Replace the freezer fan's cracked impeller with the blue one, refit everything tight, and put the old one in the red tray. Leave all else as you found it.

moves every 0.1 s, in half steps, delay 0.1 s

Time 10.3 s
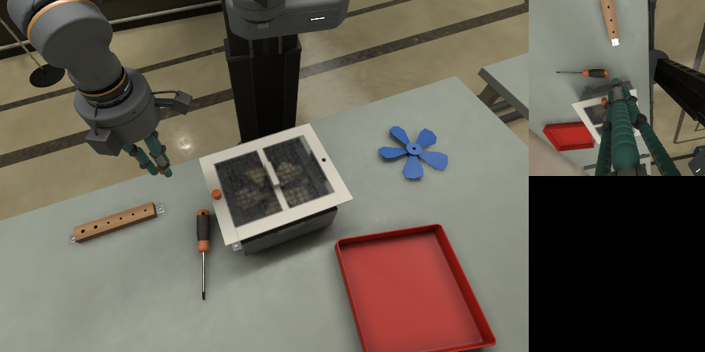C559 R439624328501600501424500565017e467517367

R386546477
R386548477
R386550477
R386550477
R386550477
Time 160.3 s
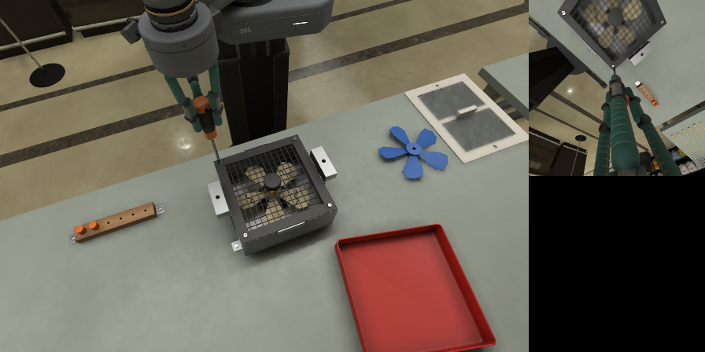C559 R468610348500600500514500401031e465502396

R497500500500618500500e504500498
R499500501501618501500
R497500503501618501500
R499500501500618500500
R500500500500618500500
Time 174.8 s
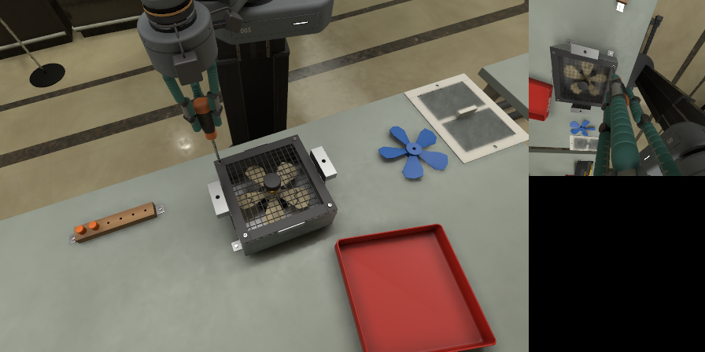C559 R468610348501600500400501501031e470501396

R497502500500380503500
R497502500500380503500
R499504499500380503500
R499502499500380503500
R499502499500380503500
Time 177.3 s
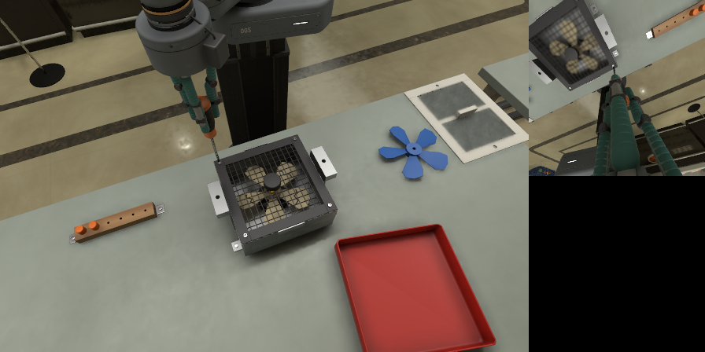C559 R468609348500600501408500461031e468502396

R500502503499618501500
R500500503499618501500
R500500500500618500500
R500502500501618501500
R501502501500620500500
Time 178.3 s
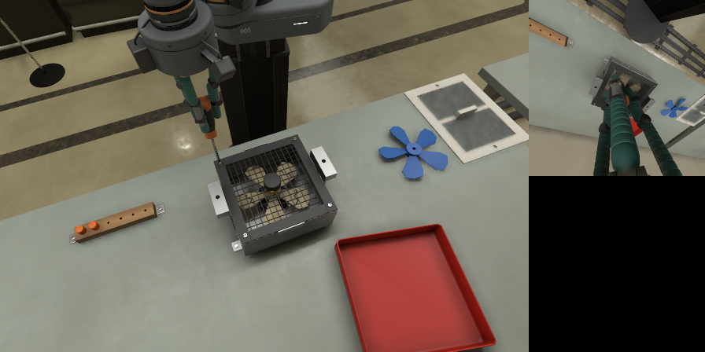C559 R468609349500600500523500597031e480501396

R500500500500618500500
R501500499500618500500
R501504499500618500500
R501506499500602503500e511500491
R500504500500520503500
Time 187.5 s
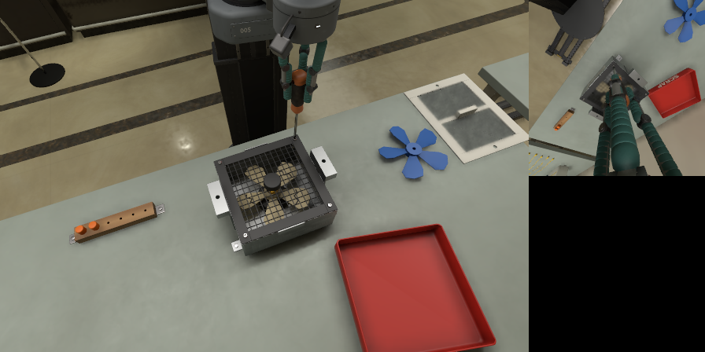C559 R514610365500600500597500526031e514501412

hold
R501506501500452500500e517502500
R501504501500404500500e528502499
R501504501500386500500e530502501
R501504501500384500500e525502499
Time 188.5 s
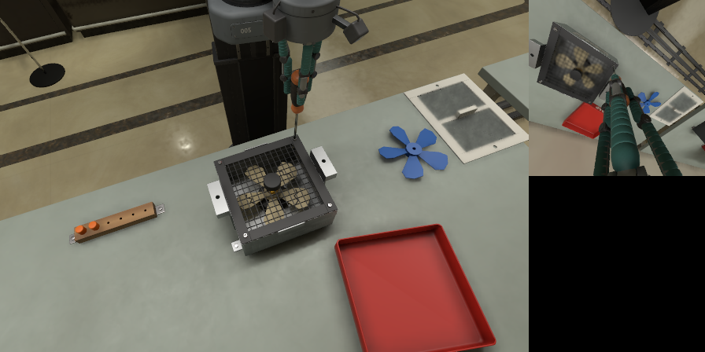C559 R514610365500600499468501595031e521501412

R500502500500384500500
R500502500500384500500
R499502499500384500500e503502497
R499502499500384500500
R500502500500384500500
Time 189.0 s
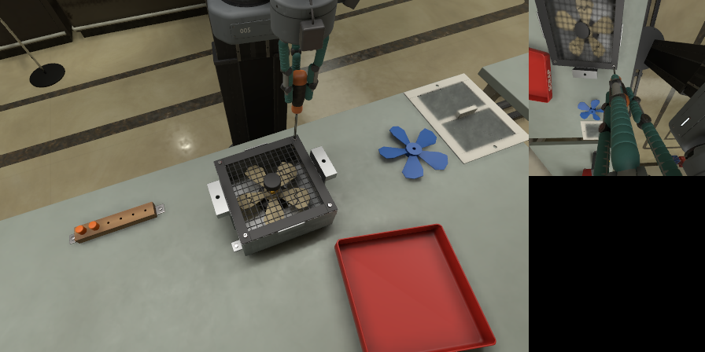C559 R513610365501600500402501517031e521501412

R500502500500384500500
R500502497501384501500e500502497
R501502499501384501500
R501502501499384501500
R500502500500384500500e503500497
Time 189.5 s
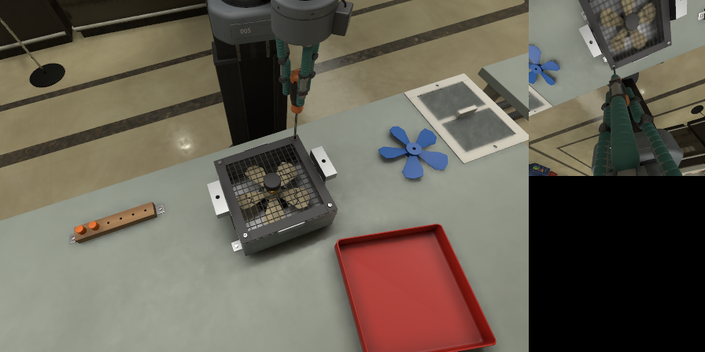C559 R513610365500600500438500422031e520501412

R500502497500384500500
R501502499500384500500
R503502500500384500500
R501502499500384500500e501500499
R501502501500388500500
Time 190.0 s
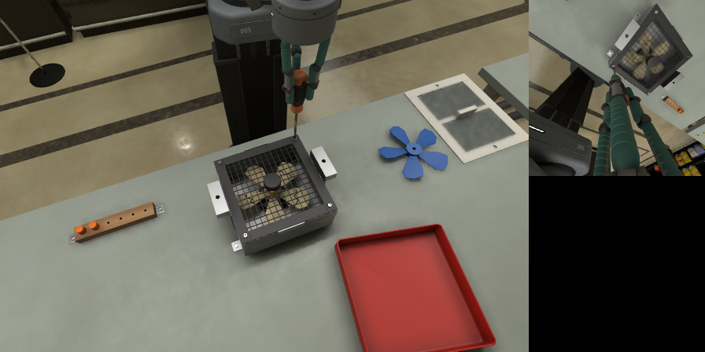C559 R513610364500600501539500408031e520501411

R501502501499416501500
R501502501500446500500
R500502500500460500500
R500502500500464500500
R500502500500464500500
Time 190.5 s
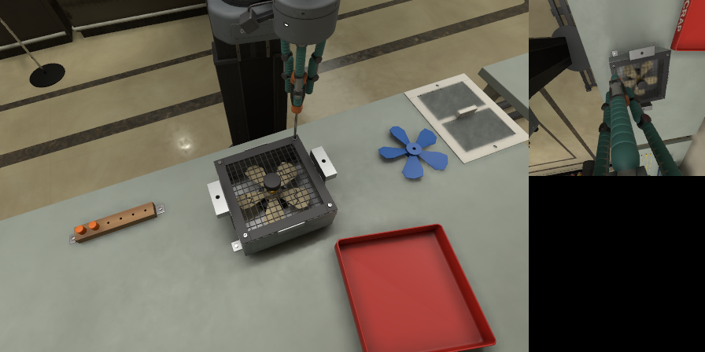C559 R514610365500600500582500443031e520501412

R501502499500464500500e486500497
R501502499500474500500
hold
hold
hold
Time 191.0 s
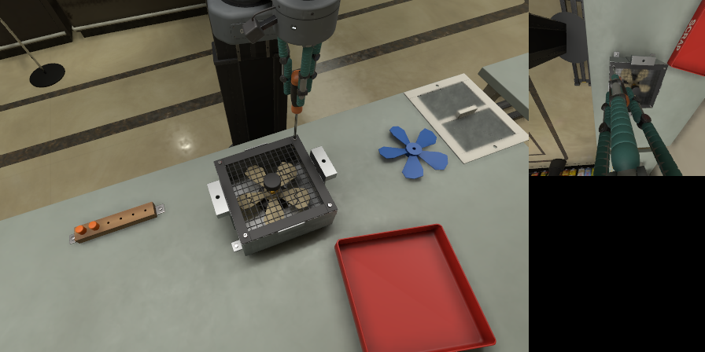C559 R514610364500600500591500459031e518501411

R500500500
R499498501500510500500e490500504
R497496500500550500500e497500503
R497498500501592499500e518500498
R500498500500614500500
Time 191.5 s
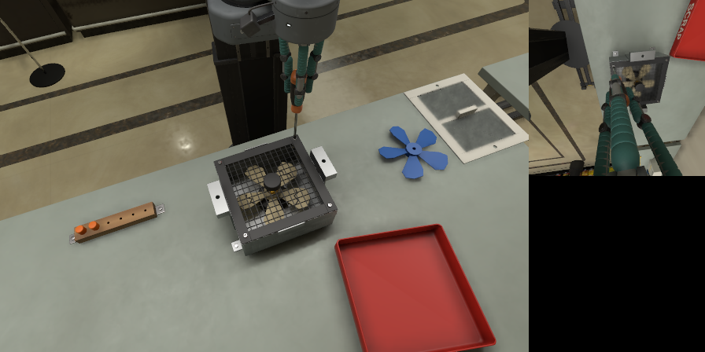C559 R513610364501600500571500430031e519501412

R501500501500618503500
R500500500501618501500
R497500500501618499500
R499500501500618500500
R501500501500618500500
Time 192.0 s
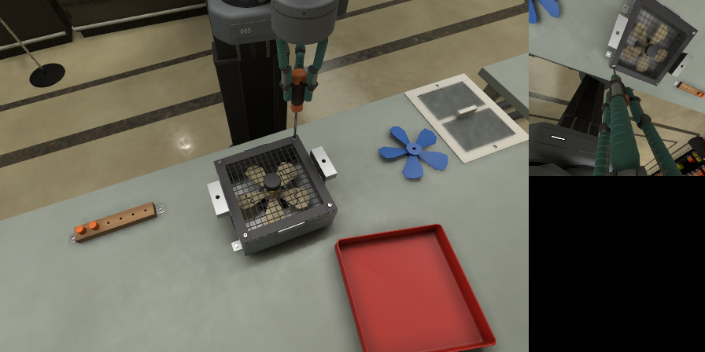C559 R513610365500600500470500404031e521501412

R501500501500618500500
R500500500500618500500
R500500500500618500500
R500500500501618499500
R501500501500618500500
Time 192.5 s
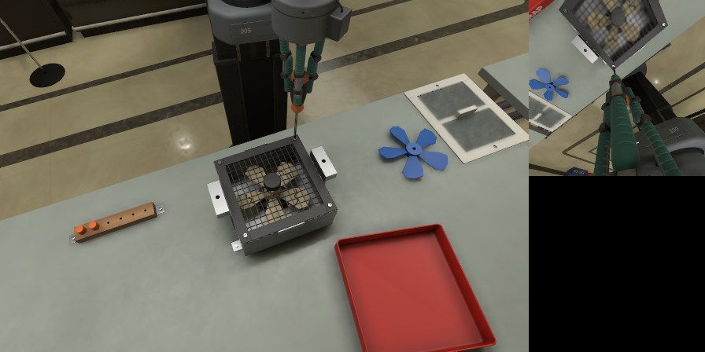C559 R513610365500600500402500482031e522502412

R501500501500618500500
R501500501499618499500
R500500500499618499500
R500500500501620499500
R501500499501620499500
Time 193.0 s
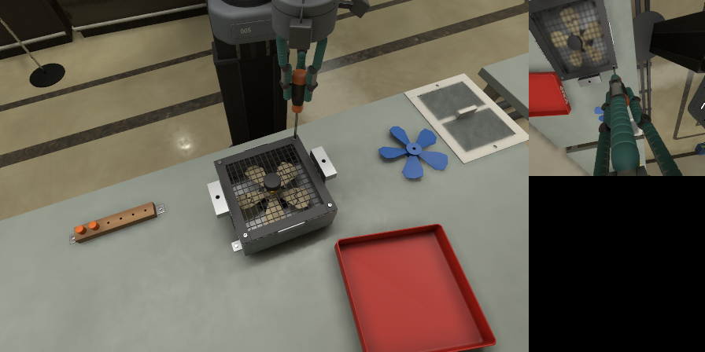C559 R513610365500600500439500580031e522502412

R501500499500618500500
R501500501500618500500
R501500501500618500500
R500500500500618500500
R501504499500618500500
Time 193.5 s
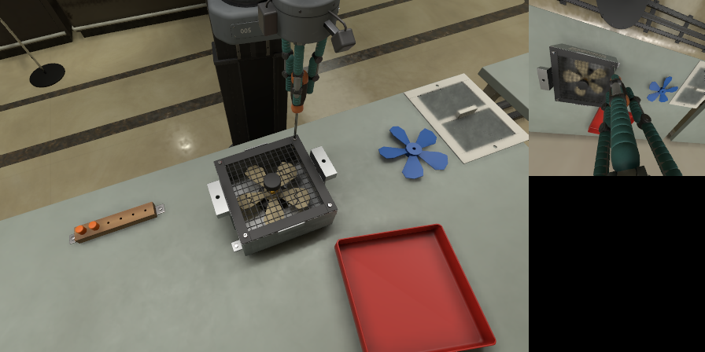C559 R514610365500600500543500590031e523502412

R500506500500602500500
R500504500500522500500
R500504500500434500500
R500504500500390500500
R500504500500380500500
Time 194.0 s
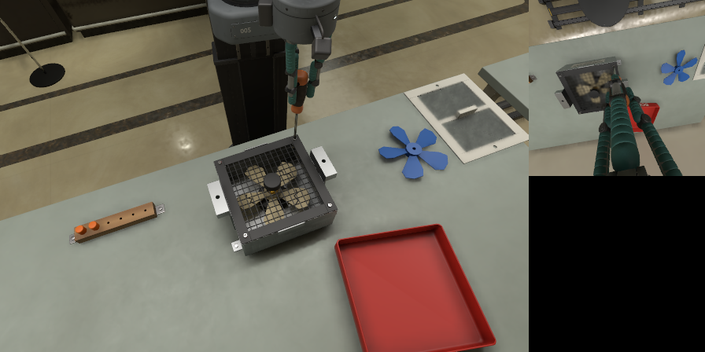C559 R514610365500600500541500591031e523502412

R500504500500378500500e503504500
R500504500500378500500
R501504501500378500500
R500504500500378500500
R499504499501378499500
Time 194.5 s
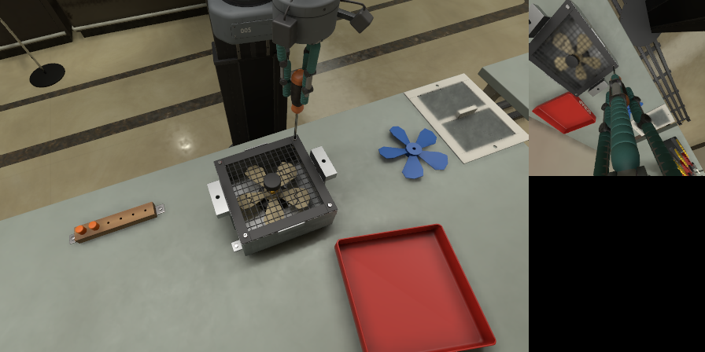C559 R514610365500600500438500578031e523502412

R500504500500380500500
R501504501500380500500
R501504501500378500500
R500504500500378500500
R500504500501378499500
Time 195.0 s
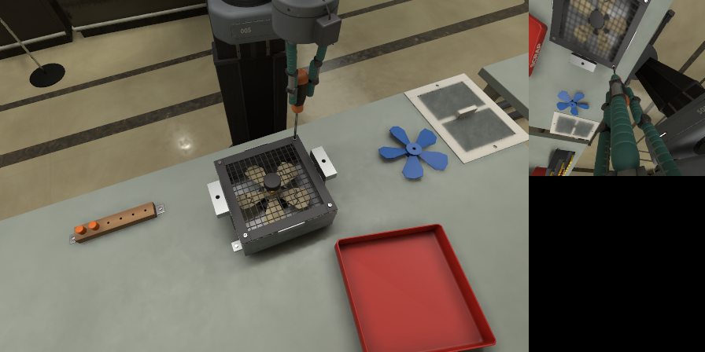C559 R513610365500600500402500480031e522502412

R500504500501378499500
R500504500500378500500
R500504500500378500500
R501504499501380501500e501500493
R501504499501378501500
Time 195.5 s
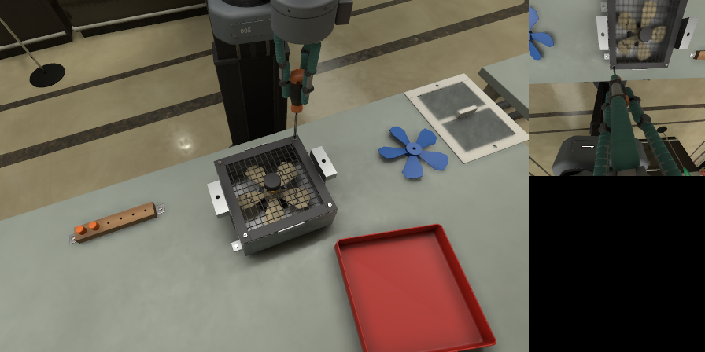C559 R513610365501600500473500404031e521501411

R501504501500378500500
R500504503500378500500
R500504500500384500500
R500504500500410500500
R500504500500438500500
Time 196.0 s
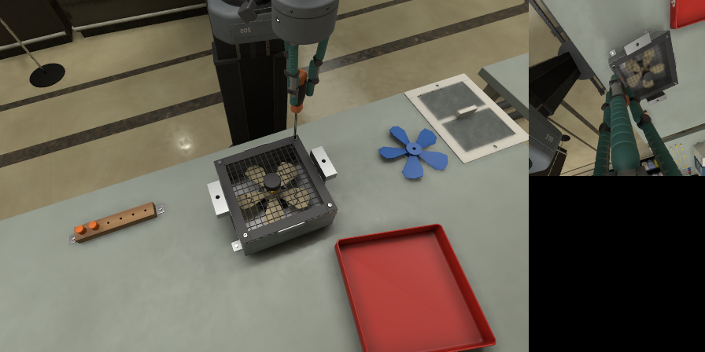C559 R514610365500600500567500426031e519501412

R500504500500452500500
R500504500500454500500
R500504500500454500500
R500504500500464500500e486500497
R500504500500482500500
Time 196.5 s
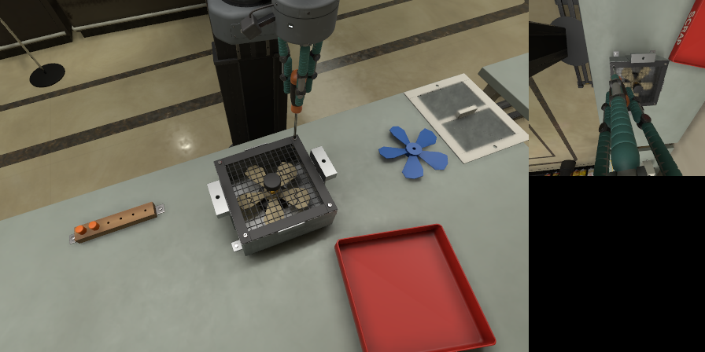C559 R514610365500600500590500457031e518501412

hold
hold
hold
R500500500
R500498500500506500500
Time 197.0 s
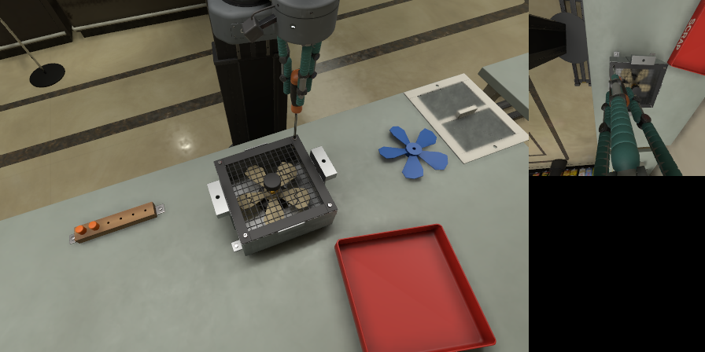C559 R514610365500600500591500458031e517501412

R499496501500546500500
R500498500500592500500
R500500500501614501500e523502497
R500500500501618501500
R500500503500618500500
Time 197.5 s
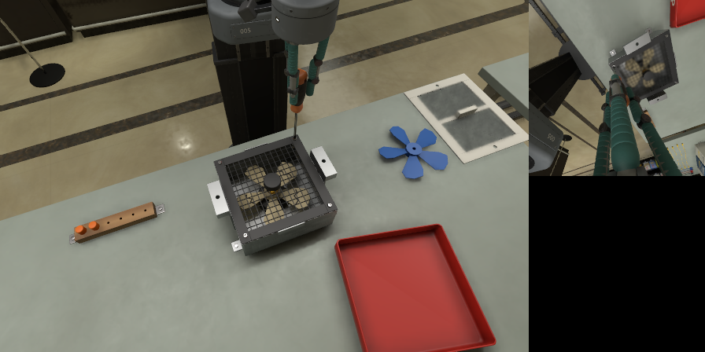C559 R514610365500600500535500406031e520501412

R500500503500618500500
R499500501501618499500
R500500500501618499500
R500500500501618501500
R501500501500618500500
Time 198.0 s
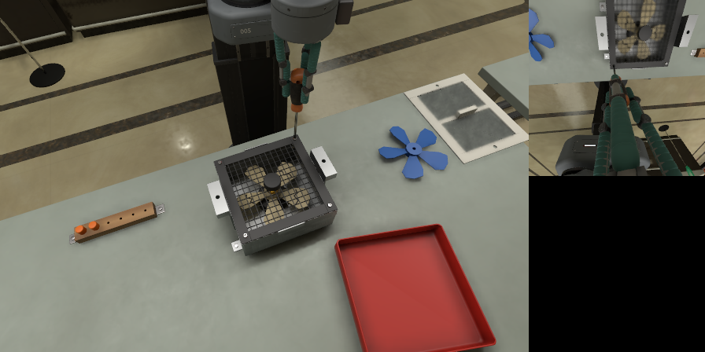C559 R513610365500600500433500426031e521502412

R501500501500618500500
R500500500501618499500
R500500500501620499500
R500500500500620500500
R501500501500618500500
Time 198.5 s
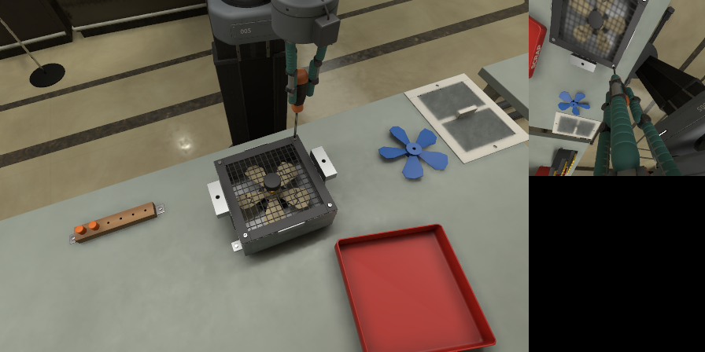C559 R514610365500600500403500526031e522502412

R500500500500618500500
R501500499500618500500
R501500499500618500500
R500500500500618500500
R500500500499618499500
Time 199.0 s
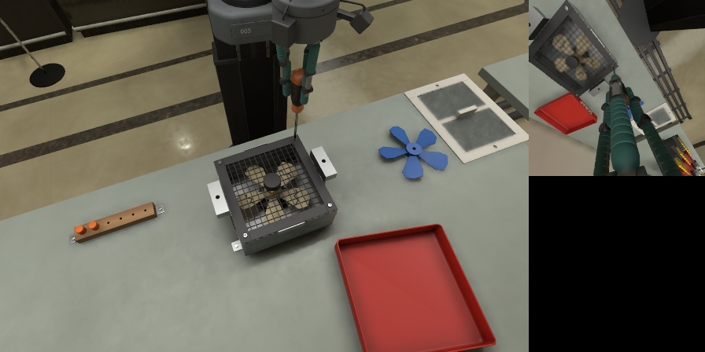C559 R514610365500600500479500598031e523502412

R500500500499618499500
R500500500500618500500
R501504499500618500500
R501506499500602500500
R500506500500522500500
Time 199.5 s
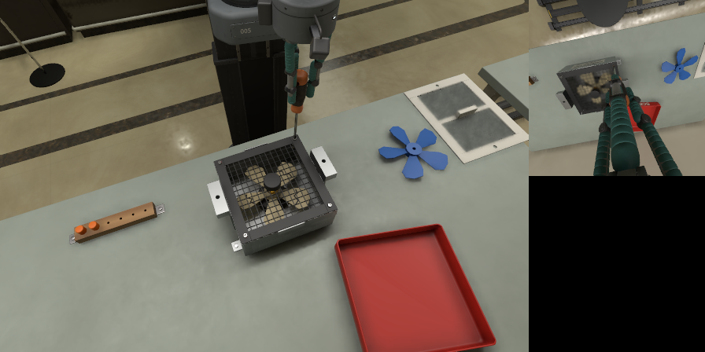C559 R514610365500600500575500567031e523502412

R500504500500434500500
R500504500500390500500
R500504500500380500500
R500504500500378500500
R500504500500378500500
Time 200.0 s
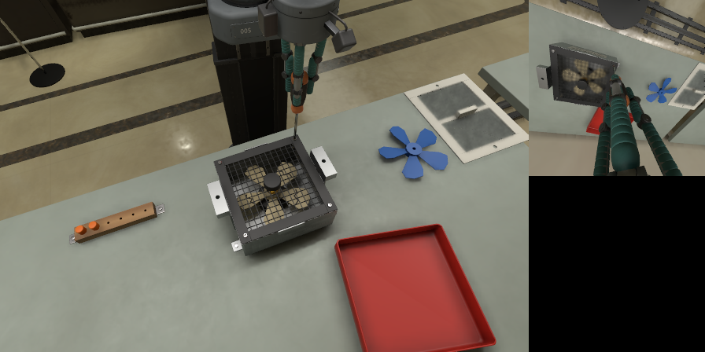C559 R514610365500600500498500600031e522502412

R500504500500380500500e504502501
R500504500500380500500
R501504501497378500500
R501504501500378500500
R501504499500378500500
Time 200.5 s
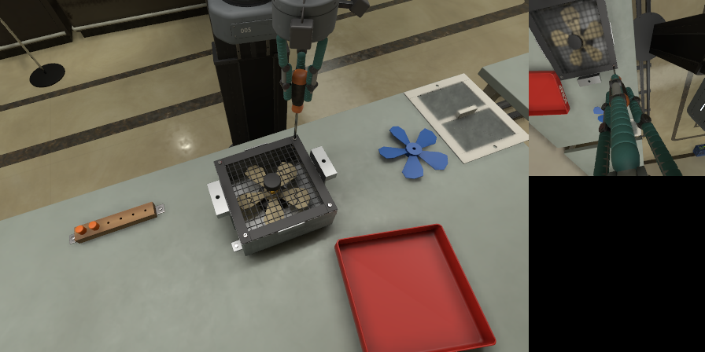C559 R514610365500600499410500544031e523502412

R500504500500378500500
R500504500500380500500
R500504500500380500500
R500504500500378500500
R500504500500378500500
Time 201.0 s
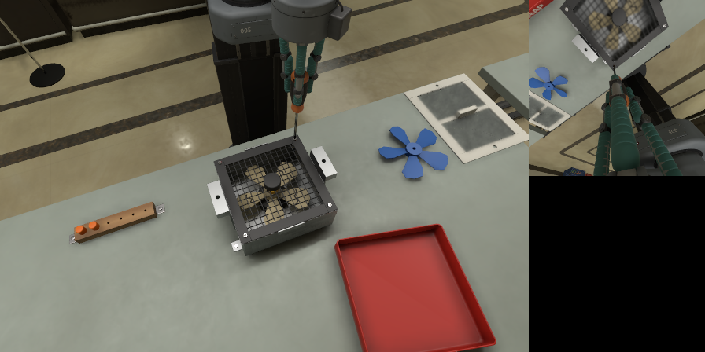C559 R513610365500600500420500440031e522502412

R500504500500378500500
R500504500501380501500
R500504500501380501500
R500504500500378500500e501500496
R500504500500378500500
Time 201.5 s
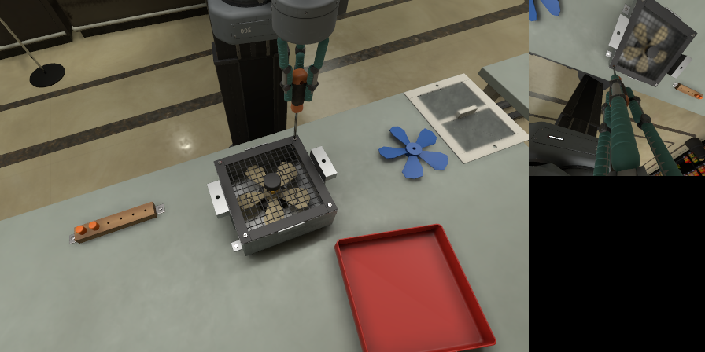C559 R513610365501600500517500401031e520501412

R501504501499384501500
R500504500500410500500
R499504499500438500500
R500504500500452500500
R501504501500456500500
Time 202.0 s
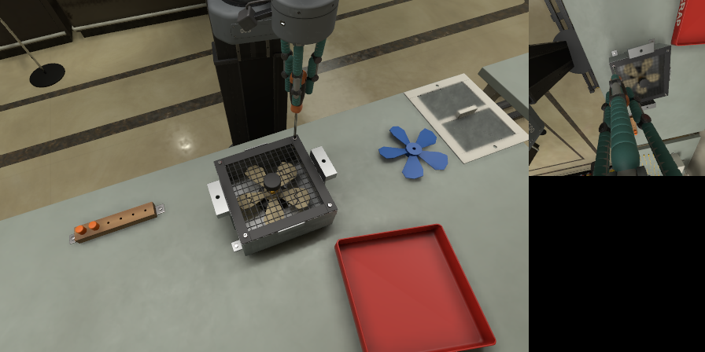C559 R513610365500600500579500438031e519501412

R501504501500456500500
R500504500500464500500e482500499
R500504500500480500500
hold
hold
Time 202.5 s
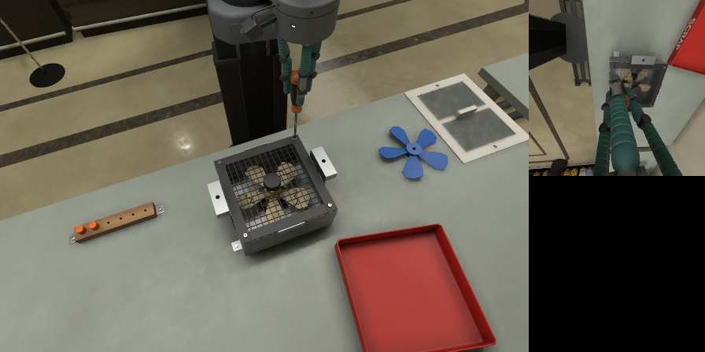C559 R513610365500600500591500458031e517501412

hold
R500500500
R500498500500506500500
R499498501500546500500
R500498500500592500500
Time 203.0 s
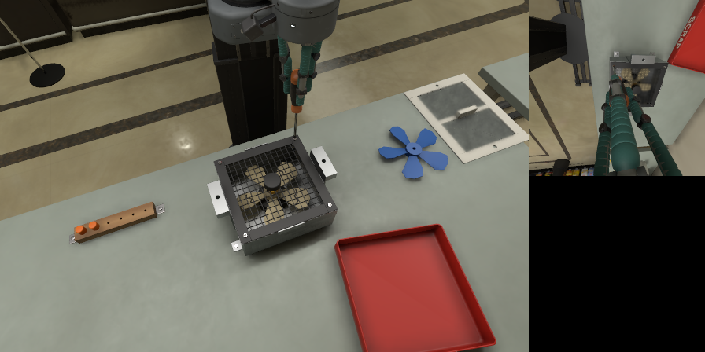C559 R514610365500600500584500446031e517501412

R500498500500614500500e521502498
R500498500501618501500
R500500503500618500500
R499500501500618500500
R499500501501618499500
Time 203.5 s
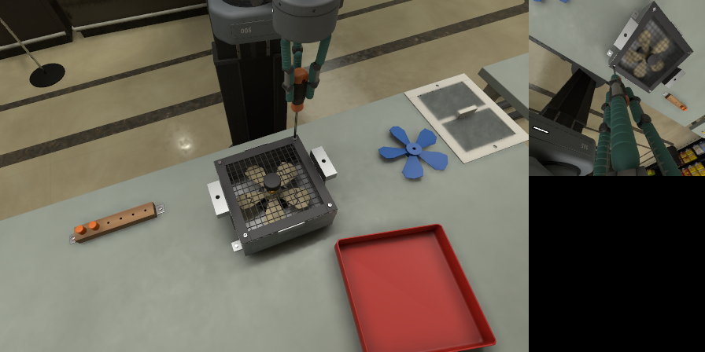C559 R513610365500600500492500400031e521501412

R500500500501618499500
R501500501500618500500
R501500501500618500500
R500500500500618500500
R501500499501618499500
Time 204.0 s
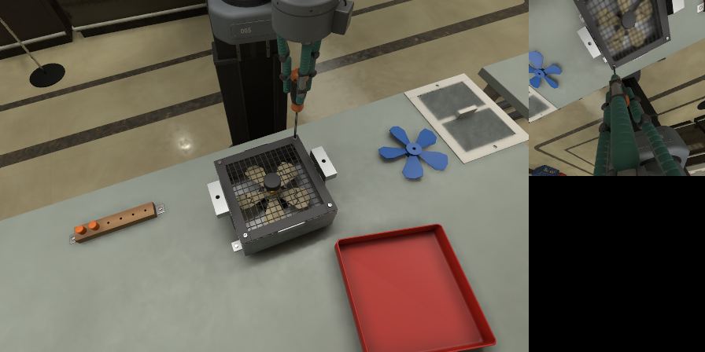C559 R514610365500600500408500461031e522502412

R501500499501620499500
R500500500500618500500
R501500501500618500500
R501500501499618499500
R500500500499618499500
